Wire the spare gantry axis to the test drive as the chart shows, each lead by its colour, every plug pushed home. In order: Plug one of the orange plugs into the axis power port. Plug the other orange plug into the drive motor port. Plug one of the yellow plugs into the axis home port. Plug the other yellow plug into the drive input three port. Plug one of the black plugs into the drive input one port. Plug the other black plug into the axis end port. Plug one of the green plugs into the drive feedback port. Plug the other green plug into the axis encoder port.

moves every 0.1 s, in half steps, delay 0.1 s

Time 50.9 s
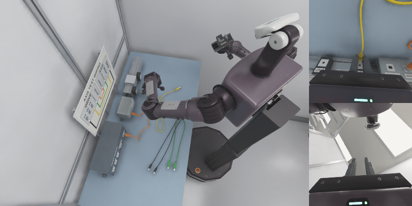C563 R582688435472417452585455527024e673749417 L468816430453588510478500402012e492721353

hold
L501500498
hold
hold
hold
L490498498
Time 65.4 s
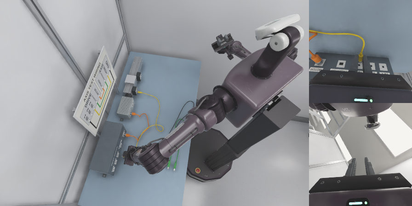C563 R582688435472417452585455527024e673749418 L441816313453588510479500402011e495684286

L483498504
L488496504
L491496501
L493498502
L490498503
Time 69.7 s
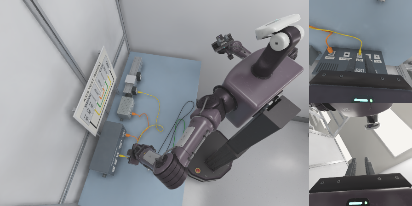C563 R582688434472417452585455527024e673749418 L457794310454588510479500402024e513667271

L584450482
L579454483
L565464486
L547474490
L525486496
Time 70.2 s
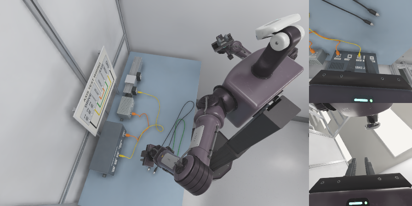C563 R582688435472417452585456527024e673749418 L475783306454588510479500402024e527654268

L509494499
hold
hold
hold
hold
hold
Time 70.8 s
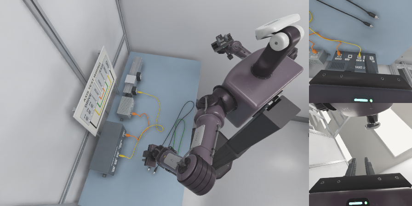C563 R582688435472417452585455527024e673749418 L476783306454588510479500402024e528654268

L499496502499502502500
L493492506499508504500
L485486511498514506500
L478480518498520506500e490488509
L473476526497526507500e482482515
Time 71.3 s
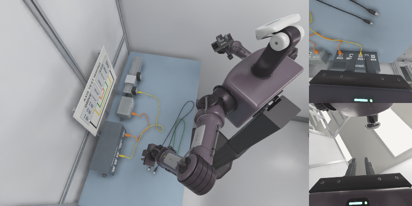C563 R582688435472417452585455527024e673749418 L473781307452587512471498404024e527652269

L468470535496534511500e480482518
L464466544497540514500e480480520
L464460555496546516500e476480523
L467458566494552517500e473478526
L471456579495556519500e470480529
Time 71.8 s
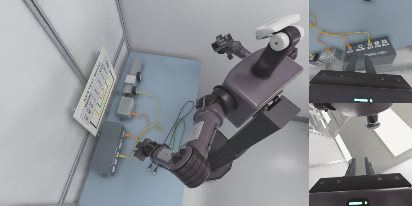C563 R582688435472417452585455527024e673749418 L464772320450582527439489422024e521646275

L477456590496562522500e467480532
L484454601495568524500e464482538
L495456611497572525500e464484540
L510456621498574527500e460488543
L525458627502578529500e458492544
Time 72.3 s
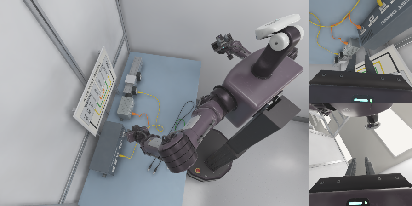C563 R582688435472417452585455527024e673749418 L459761347459574554409470473024e511642286

L541460629506580530500e457496546
L557460628510582531500e457500546
L573458625516582532500e457506546
L585456621522580532500e459512547
L595456610526578533500e460516545
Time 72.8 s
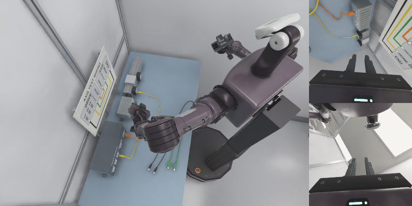C563 R582688435472417452585455527024e673749418 L473750383493560580426443536024e499642299

L606454599530576533500e462518544
L610450588537572531500e463524542
L609448573542566531500e465532536
L608446560545562528500e468530535
L604444547548556526500e470532536
